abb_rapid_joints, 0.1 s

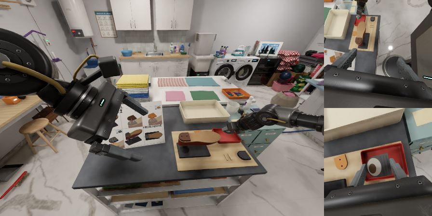R joints 97 60 -122 91 -38 -12 -63, 616 -485 103, 50 1 -86, 2 -100 0, 61. L joints 119 34 -60 142 -62 22 -53, 314 40 465, 11 -65 -75, -98 6 -20, 110. Torso joints 816. Base. Camera 137 -5 665, 80 -4 -60, -5 -100 0
T_ROB_R: MoveAbsJ [97.4,60.3,-122.1,91.3,-37.6,-11.7,-62.8], vmax, fine, tool0;
T_ROB_R: g_MoveTo 61.1;
T_ROB_L: MoveAbsJ [118.7,33.8,-59.5,142.0,-61.6,21.9,-53.5], vmax, fine, tool0;
T_ROB_L: g_MoveTo 110.0;
Set_torso [815.5];
Set_base [0.0,0.0,0.0];

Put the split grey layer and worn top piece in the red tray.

T_ROB_R: MoveAbsJ [94.3,60.0,-122.3,88.1,-34.1,-11.0,-64.8], vmax, fine, tool0;
T_ROB_R: g_MoveTo 51.3;
T_ROB_L: MoveAbsJ [118.7,33.9,-59.5,142.1,-61.5,21.9,-53.5], vmax, fine, tool0;
Set_base [0.2,0.0,0.0];
